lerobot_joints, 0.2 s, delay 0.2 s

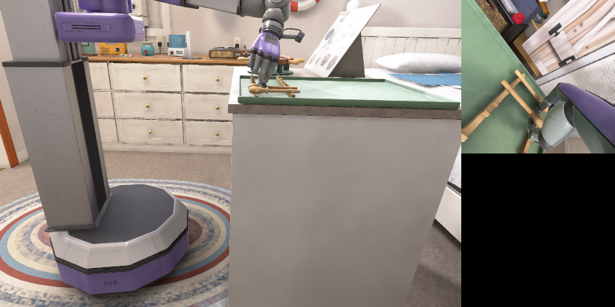R joints 31 80 152 -40 -81 70, 527 -420 892, -28 5 -96, -16 -99 0, 9, tips 15 28 121, 15 67 123, 6 36 87, -9 32 78, -18 32 70. Torso joints 703. Base. Camera 340 -1189 1020, 13 91 -39, 99 -13 2
{"j1.pos": 30.6, "j2.pos": 79.7, "j3.pos": 152.0, "j4.pos": -40.4, "j5.pos": -81.5, "j6.pos": 70.1, "grip.pos": 9, "thumb_x.pos": 14.6, "thumb_y.pos": 28.2, "thumb_z.pos": 121.5, "index_x.pos": 15.2, "index_y.pos": 67.0, "index_z.pos": 122.8, "middle_x.pos": 6.0, "middle_y.pos": 36.4, "middle_z.pos": 86.9, "ring_x.pos": -9.1, "ring_y.pos": 31.8, "ring_z.pos": 78.4, "little_x.pos": -18.0, "little_y.pos": 31.8, "little_z.pos": 69.8, "t1.pos": 702.5, "forward.pos": 0.0, "left.pos": 0.0, "turn_left.pos": 0.0}

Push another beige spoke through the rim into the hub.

{"j1.pos": 30.7, "j2.pos": 79.7, "j3.pos": 151.8, "j4.pos": -40.4, "j5.pos": -81.4, "j6.pos": 70.1, "grip.pos": 3, "thumb_x.pos": 15.6, "thumb_y.pos": 32.2, "thumb_z.pos": 121.5, "index_x.pos": 16.2, "index_y.pos": 61.0, "index_z.pos": 121.8, "middle_x.pos": 5.9, "middle_y.pos": 35.8, "middle_z.pos": 86.4, "ring_x.pos": -8.7, "ring_y.pos": 31.4, "ring_z.pos": 77.1, "little_x.pos": -17.7, "little_y.pos": 32.1, "little_z.pos": 70.7, "t1.pos": 702.5, "forward.pos": 0.0, "left.pos": 0.0, "turn_left.pos": 0.0}
